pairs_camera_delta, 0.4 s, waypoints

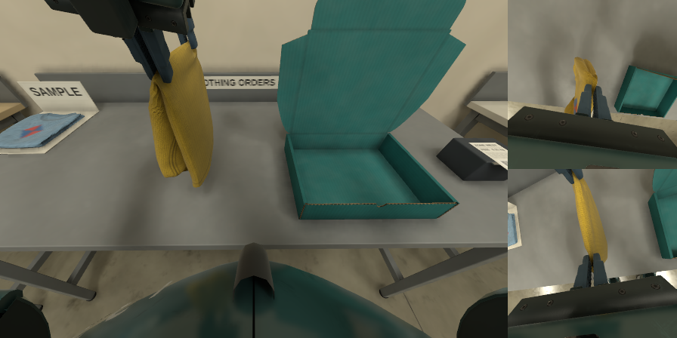R -125 -131 231, -15 27 95, 99 10 12, 6. L -128 -250 343, 10 63 77, 99 -8 -7, 6. Base. Head 0 45. Camera 380, 0 -71 -71

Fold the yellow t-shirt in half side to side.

R: position x=+0 y=+0 z=+0 rotation rx=-0.1 ry=+0.1 rz=+0.1 grip=-1 | L: position x=+0 y=+0 z=+0 rotation rx=+0.1 ry=+0.1 rz=+0.0 grip=-1 | base forward=-5 left=-70 turn_left=-0.1
